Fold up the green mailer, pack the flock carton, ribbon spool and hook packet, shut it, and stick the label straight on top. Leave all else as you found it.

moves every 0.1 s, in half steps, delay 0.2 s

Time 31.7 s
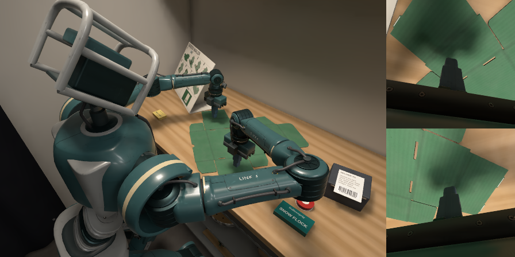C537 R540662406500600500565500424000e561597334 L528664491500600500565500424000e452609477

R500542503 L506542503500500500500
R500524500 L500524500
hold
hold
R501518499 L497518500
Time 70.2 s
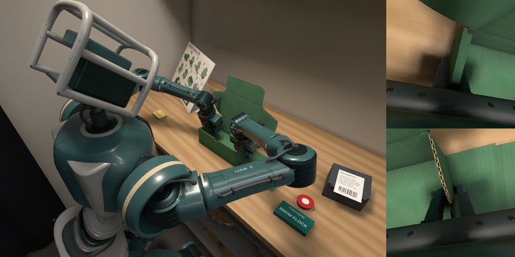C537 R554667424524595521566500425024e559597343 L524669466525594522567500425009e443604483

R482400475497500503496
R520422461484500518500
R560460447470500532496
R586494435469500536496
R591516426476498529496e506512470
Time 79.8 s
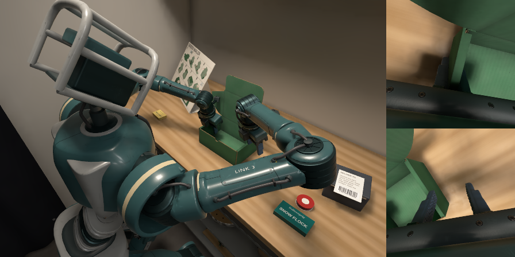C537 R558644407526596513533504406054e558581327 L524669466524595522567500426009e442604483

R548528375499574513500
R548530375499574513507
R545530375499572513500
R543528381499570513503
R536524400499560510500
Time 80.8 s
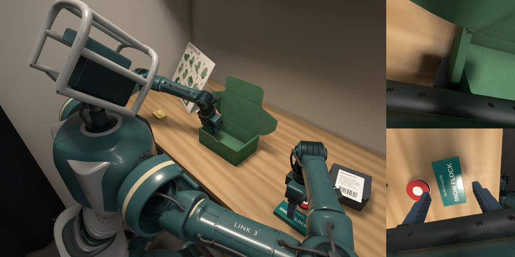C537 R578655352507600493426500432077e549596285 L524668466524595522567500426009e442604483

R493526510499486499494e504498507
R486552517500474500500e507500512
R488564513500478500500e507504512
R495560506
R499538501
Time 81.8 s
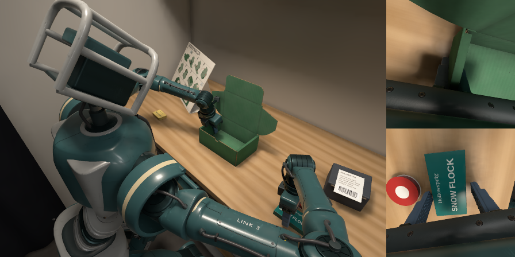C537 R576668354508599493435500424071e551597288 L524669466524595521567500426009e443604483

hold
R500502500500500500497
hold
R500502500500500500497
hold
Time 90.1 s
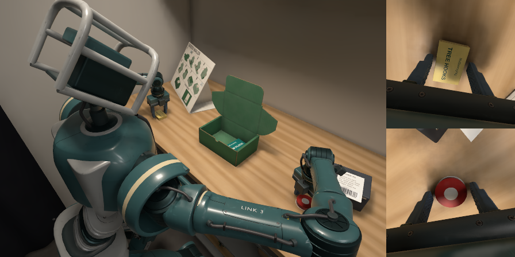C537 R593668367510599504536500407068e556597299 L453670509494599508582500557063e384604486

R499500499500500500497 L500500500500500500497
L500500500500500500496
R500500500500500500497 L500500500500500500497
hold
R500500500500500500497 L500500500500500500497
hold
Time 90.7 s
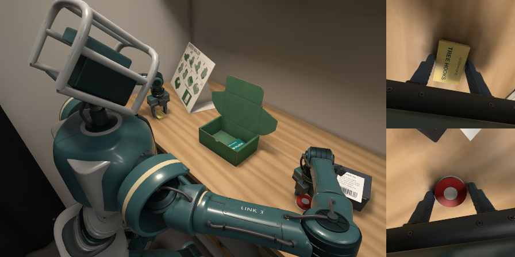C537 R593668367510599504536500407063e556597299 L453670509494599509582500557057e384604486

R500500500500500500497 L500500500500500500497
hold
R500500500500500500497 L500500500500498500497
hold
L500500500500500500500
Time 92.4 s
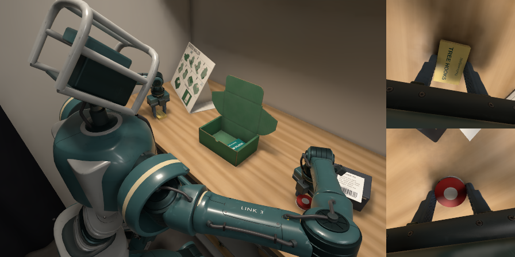C537 R593666367510599504536500407055e556596298 L453668509494599508582500557049e383604486

R472416545500492503500 L572440455500558500500
R447452577500484503500e512468549 L584466445500570500500e563480512
R434480597500480500500 L593482442500574500500
R430488604500480500500 L594482440500574500500
R428494603500480500500 L593482439500576500500
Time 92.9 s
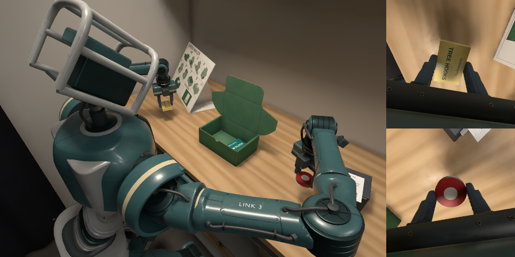C537 R586644378509599504543500410055e557588306 L469650499498599511599500515049e396598489

R430494604501480501500 L591482440500576500500
R428496603501480501500e502480589 L591482440499574499500e582484497
R428498603501482501500 L591482440499572499500
R431500603501486499500 L578484449500564500500
R430504604501490501500 L558488461500550500500
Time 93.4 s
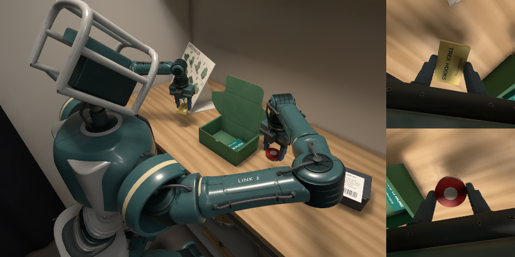C537 R569642402508600505557500418055e559584324 L491646485505599509589500455049e413596490

R428504603501492501500 L533494479500528500500
R431506600501492499500e471496599
R442504585501492499500 L500500500
R455504565500494500500
R476502535
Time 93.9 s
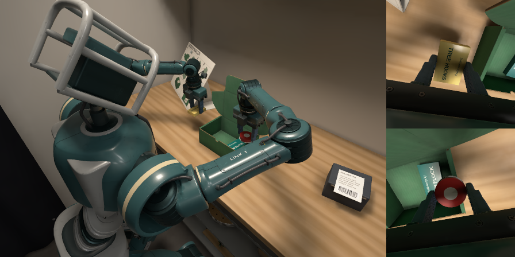C537 R550643429508599506565500424055e554583351 L504643476507599507567500425049e426594488

R492500512
hold
hold
R500500500
hold
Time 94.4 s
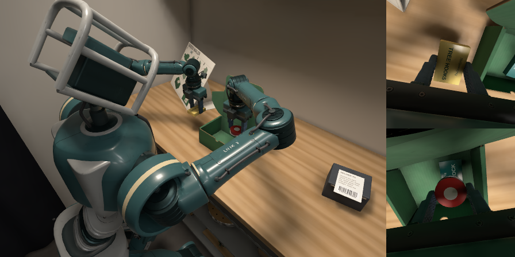C537 R544643438508599507567500426055e550583360 L503643476508599507567500426049e426594488

R500512500
R500534500
R500558500
R501572501
R500568503503498500500
R500552503
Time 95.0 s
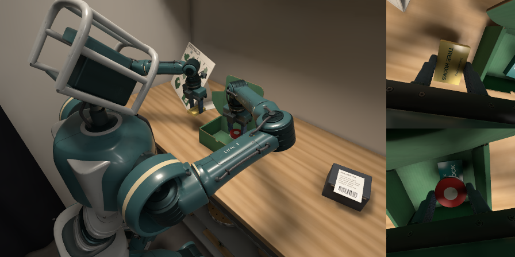C537 R544652438508599506567499426055e551588361 L503643476508599507567500426049e426594488

R500530500500500500513
hold
R500502500
hold
hold
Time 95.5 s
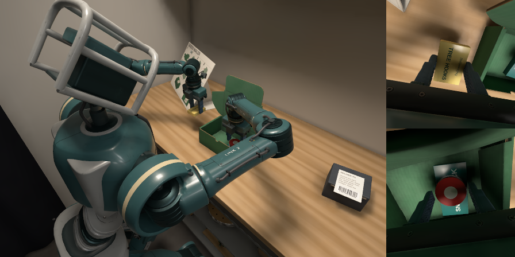C537 R544661438508599507567500426067e552592362 L503643476508599507567500426049e426594488

hold
R500470500
R501436499 L504500496
R507408484500508503500e499450477 L523500481
R516404466500518506497 L547502462
R528412438500532511500 L569502441
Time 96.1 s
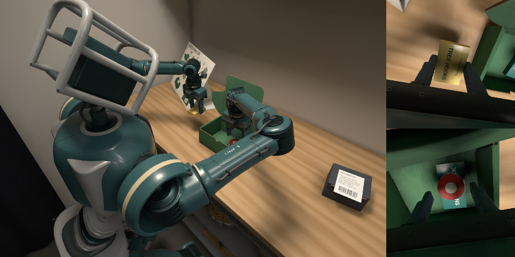C537 R544653438508599507567500426068e551589361 L504643476508599507567500426049e426594488

R537428414499542516497 L580502432e587492466
R542438402499548516500 L587504428e593490456
R542438405499552516497 L584510431
R545440419499556518500 L566538444
R550444437499562521497 L547568462
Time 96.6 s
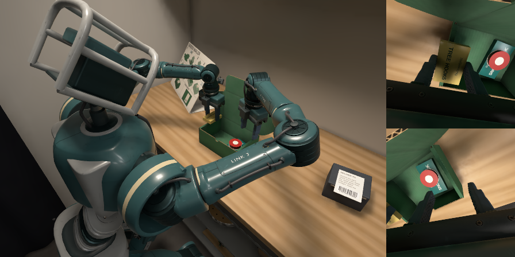C537 R553632418499600506538506408059e555579343 L523644459507599507567501426049e445593481

R553454473498566523500 L525592482
R551464507498566523497e495490511 L508596494
R551476534499566521500 L499580501
R551480545499568521497 L499556501499500499513e501522501
R553482549499568521500 L500528500
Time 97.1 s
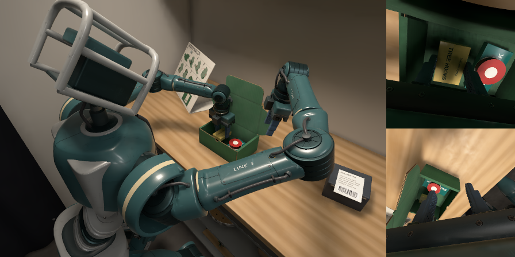C537 R566619410484598511480508402053e556577331 L532664452507599507567500426049e457602474

R550482549499564518497
R541484541499554516500
R531488532500540511497
R519494518502522507500
R507498507501508501497
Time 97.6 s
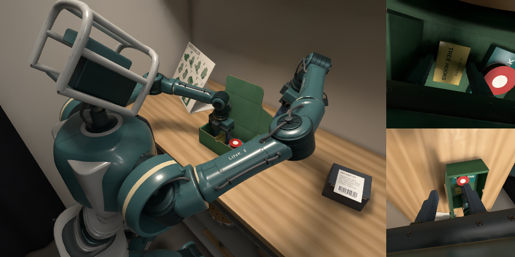C537 R578614422476594522430499428044e554578346 L532669452508599507567500426062e457605474

hold
R500500500500500500497
hold
R500500500500500500497
L500496500
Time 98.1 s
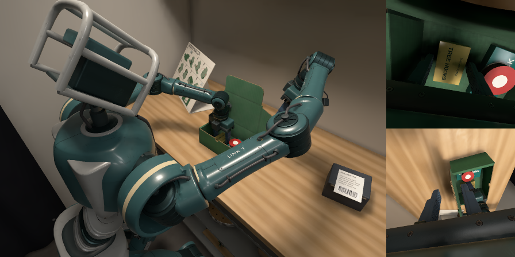C537 R579614424475594524426498433038e553579349 L532669452508599507567500426062e457605474

L500468500
L500436500500500500503
L499402501
L490386505500506500497
L461394521500522497500e454446526
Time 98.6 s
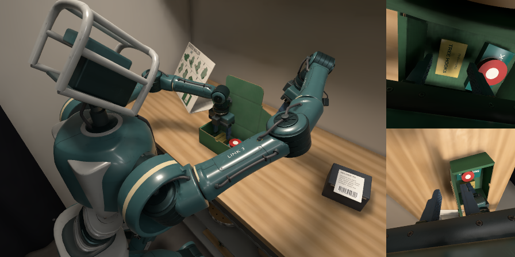C537 R579614424475594524426498433035e553579349 L532660453508599507567500426065e457602475

L430414536498538493497
L411428548498548490500
L407434550500552492497
L413436552500558492500
L427438555498564490497
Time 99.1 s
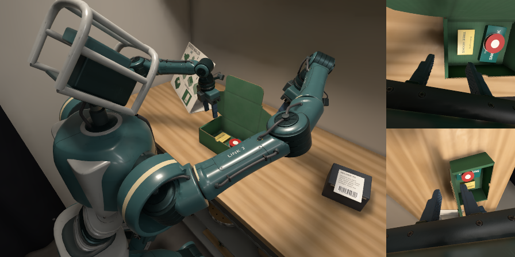C537 R579614424475594524426498433035e553579349 L517636461515599503543496410056e441591483

L461448556498568490500
L498458555498570490497e480500503
L530470553498572490500e517500497
L550474549500574489497e545498490
L560478548498574487500
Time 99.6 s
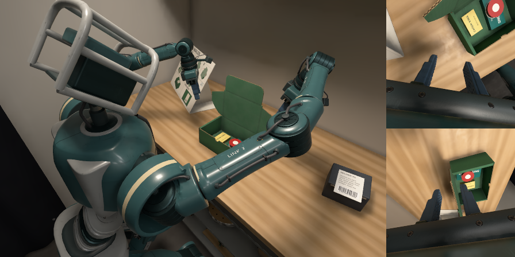C537 R579614424475594524426498433035e553579349 L507621476523597488478494403050e423591488

L558480546498570487497
L548486539500560489500
L535488530501546493497
L520494516501526496500
L509498505501508499497
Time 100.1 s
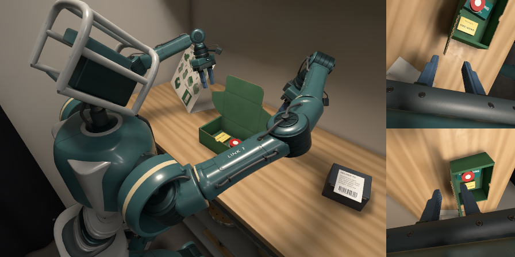C537 R579614424475594524426498433035e553579349 L520616487521594474429496430041e440590483

L500500503501500499500
L500500500
L500500500
R500504500500500500492 L501504499500500500490
R495524506500498500500 L505524494500502500500
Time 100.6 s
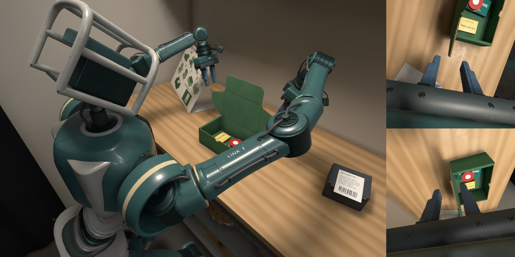C537 R579614424475594524426498433035e553579349 L521615488521594473426498433038e442590482

R489546512500496500486 L512544490500504500491
R488556513500496500500 L516556485
R488550513500496500500 L515552484500504500500
R490532507 L508532491e501510501
hold
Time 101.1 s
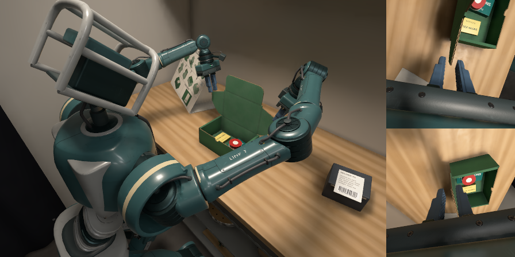C537 R577623426475594523428498431020e555582348 L524625485521594473425498434020e442594482

L500500500
R501500499500500500480 L500500500500500500480
L500500500
hold
hold
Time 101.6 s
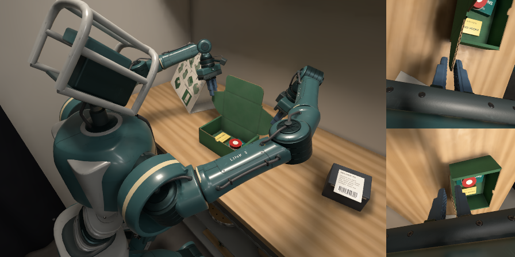C537 R577626426474594523428498431008e555584348 L525627485521594473424498435005e443596483

hold
hold
R488498492501528496500 L490500488503474497500
R474498481505556491505e510466411 L479500475507446493505
R458498477508574491500e504458399 L473500464508426491500
R451500482508584494500e492454418 L476502458504416493500
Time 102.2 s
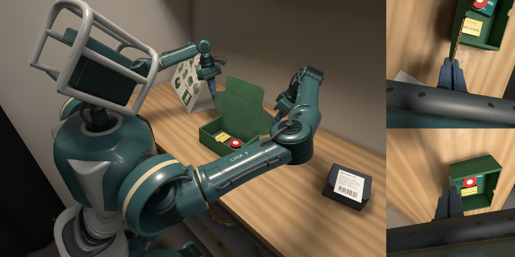C537 R575626425480594527419500441002e557581339 L523627483525594477433500426002e435596486

R449502490508588497500e481446447 L483504454501412493500
R450502497510586498500e474440473 L490504452501414490500
R452502504511582500500e470440497 L498506452501416490500
R454504511513580501500e465440520 L506508456500418489500
R455506516514580500500e460440540 L510510457500420486500
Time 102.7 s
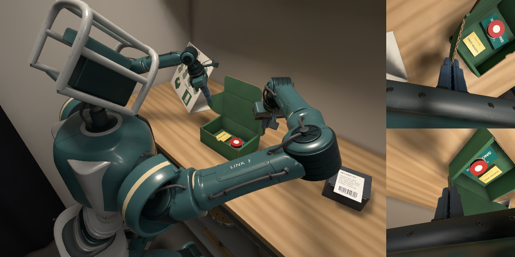C537 R563627422511591539401506513002e552567326 L518628472540591506502506400002e426594488

R458506518516578498500e473464549 L514510458499422483500e556496484
R461508521517574499500e481484556 L517510461501424482500
R471514517521558495500e483488547 L512514470504442479500
R478518506524534489500e491494527 L504518479511466477500
R481522496526516481500e505508510 L494524486520486472500
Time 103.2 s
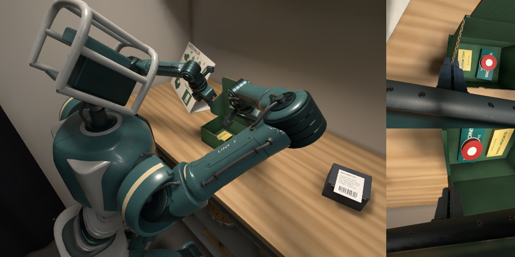C537 R554629425536586535429502570002e545558336 L521630462538587532562501422002e436592485

R484530491527506474500e512518508 L490532488526494469500
R487534488526498469500e523536511 L486538492529502469500
R490534488524494468500e529548516 L484538493532506472500
R494532489522492471500e523544519 L487536496530508476500
R497528489516490474500 L490532499528510482500
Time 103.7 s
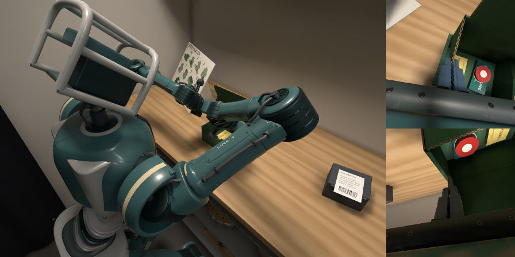C537 R549635424558567547440496580002e547561341 L519637458553567552573495431002e439595484

R498520493509490478500 L492522503521508489500
R500512497504490484500 L493516504515508495500
R501506499
L499504501
L500502500501500501500
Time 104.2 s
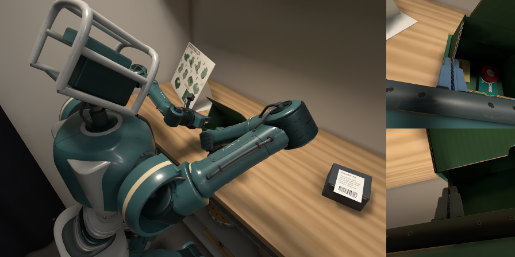C537 R549642422566546559433501574002e551570345 L517643457566546559566500425002e438601485

hold
R499498499500500500490 L500502500501500501516
hold
R499500501
hold
L499498499
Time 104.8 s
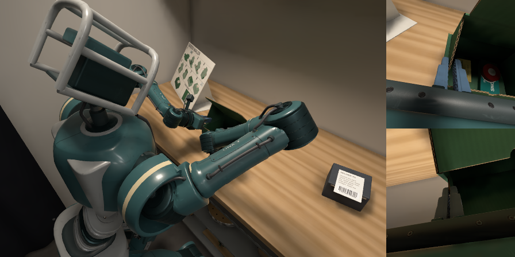C537 R549642421566546560432502574002e551570345 L517644458567546559565501424015e438601485

L483486486499500501500
L462468470496500504506
L455450477482500519500
L462440497466504537508
L476432497460520545500
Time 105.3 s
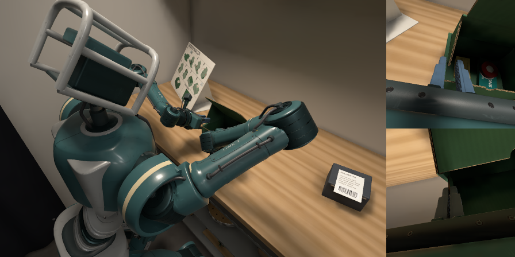C537 R549642422566546559433502574002e551570345 L511640454565549557565502424024e436598486

L489430482465542544500
L500430467469558536500
L502432463470566532504
L502432463474568531500
L503434465477570528500
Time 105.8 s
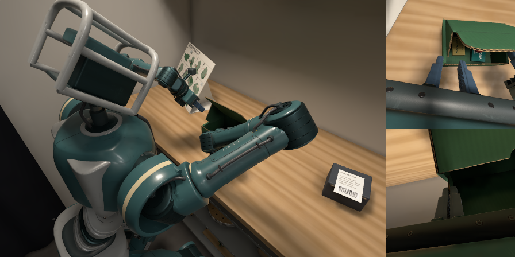C537 R549642422566546560432502574002e551570345 L507622450552583519538497408031e422588488

L512446467487572520500
L523462472500574508500
L536476479513574495500
L545486484521572484500
L546492489523572478500
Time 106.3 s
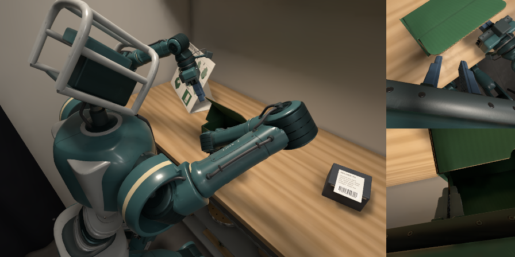C537 R549642422566546559432502574002e551570345 L510608442536592483483488402032e429587486

L546496489523570478500
L546514486518554484500
L543542483510532490500
L528556482506514497500e518518495
L504550481506504500497
